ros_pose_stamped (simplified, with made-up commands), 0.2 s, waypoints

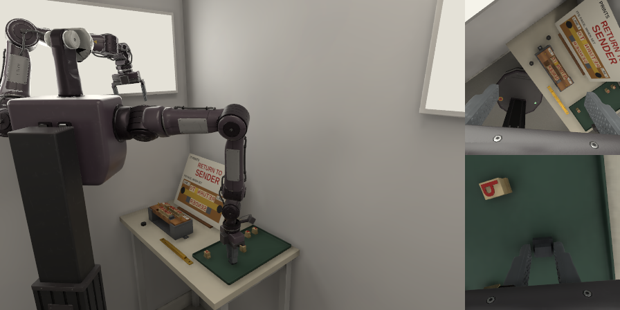R 129 -511 29, 0 0 -100, -83 -56 0, 28. L 452 -43 612, 13 -9 -99, 9 -99 10, 110. Base. Camera -885 -577 738, 96 6 -28, 6 -100 -1
right_pose: {position: {x: 0.1294, y: -0.5106, z: 0.0294}, orientation: {x: 0.884, y: -0.467, z: 0.000, w: 0.001}}
right_gripper: {position: 0.0284}
left_pose: {position: {x: 0.4517, y: -0.0429, z: 0.6124}, orientation: {x: 0.996, y: 0.048, z: 0.063, w: 0.047}}
left_gripper: {position: 0.1100}
base: {forward: 0.0000, left: 0.0000, turn_left: 0.000}

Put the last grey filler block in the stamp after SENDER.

right_pose: {position: {x: 0.1289, y: -0.5113, z: 0.0289}, orientation: {x: 0.884, y: -0.467, z: 0.001, w: 0.001}}
right_gripper: {position: 0.0144}
left_pose: {position: {x: 0.4515, y: -0.0427, z: 0.6125}, orientation: {x: 0.996, y: 0.048, z: 0.063, w: 0.047}}
